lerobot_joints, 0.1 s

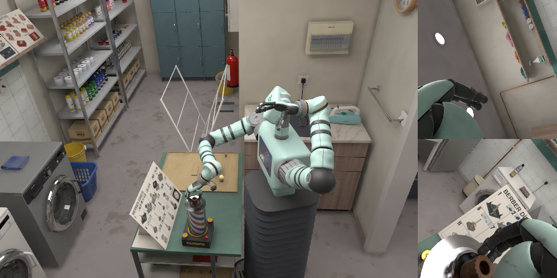R joints 70 20 -64 103 81 -128 135, 439 34 1150, 0 -1 -100, 100 -10 0, 30, tips 12 18 104, 20 61 106, 5 60 105. L joints 159 92 -54 125 138 -133 52, 156 259 1711, 81 54 -21, -58 69 -44, 81, tips 13 10 103, 18 -89 104, 3 -90 105. Torso joints 443. Base. Camera 511 1226 2340, -11 -81 -57, -98 17 -6
{"right_j1.pos": 69.8, "right_j2.pos": 20.1, "right_j3.pos": -64.4, "right_j4.pos": 102.7, "right_j5.pos": 81.1, "right_j6.pos": -127.9, "right_j7.pos": 134.7, "right_grip.pos": 37, "right_thumb_x.pos": 12.4, "right_thumb_y.pos": 18.2, "right_thumb_z.pos": 104.3, "right_index_x.pos": 20.0, "right_index_y.pos": 60.9, "right_index_z.pos": 105.6, "right_middle_x.pos": 5.3, "right_middle_y.pos": 60.5, "right_middle_z.pos": 105.3, "left_j1.pos": 159.3, "left_j2.pos": 92.4, "left_j3.pos": -53.7, "left_j4.pos": 125.2, "left_j5.pos": 138.1, "left_j6.pos": -132.8, "left_j7.pos": 52.4, "left_grip.pos": 100, "left_thumb_x.pos": 12.8, "left_thumb_y.pos": 10.4, "left_thumb_z.pos": 103.3, "left_index_x.pos": 17.8, "left_index_y.pos": -89.1, "left_index_z.pos": 104.2, "left_middle_x.pos": 3.4, "left_middle_y.pos": -89.6, "left_middle_z.pos": 105.2, "t1.pos": 443.2, "forward.pos": 0.0, "left.pos": 0.0, "turn_left.pos": 0.0}

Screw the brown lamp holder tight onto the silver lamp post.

{"right_j1.pos": 65.0, "right_j2.pos": 25.4, "right_j3.pos": -60.1, "right_j4.pos": 106.6, "right_j5.pos": 72.0, "right_j6.pos": -107.4, "right_j7.pos": 99.7, "right_grip.pos": 37, "right_thumb_x.pos": 12.9, "right_thumb_y.pos": 18.6, "right_thumb_z.pos": 104.3, "right_index_x.pos": 19.7, "right_index_y.pos": 61.0, "right_index_z.pos": 105.6, "right_middle_x.pos": 5.3, "right_middle_y.pos": 60.8, "right_middle_z.pos": 105.3, "left_j1.pos": 159.4, "left_j2.pos": 92.2, "left_j3.pos": -53.7, "left_j4.pos": 125.2, "left_j5.pos": 138.1, "left_j6.pos": -132.8, "left_j7.pos": 52.5, "left_grip.pos": 100, "left_thumb_x.pos": 12.7, "left_thumb_y.pos": 10.3, "left_thumb_z.pos": 103.3, "left_index_x.pos": 17.8, "left_index_y.pos": -89.0, "left_index_z.pos": 104.3, "left_middle_x.pos": 3.4, "left_middle_y.pos": -89.5, "left_middle_z.pos": 105.2, "t1.pos": 443.2, "forward.pos": 0.0, "left.pos": -0.1, "turn_left.pos": 0.0}
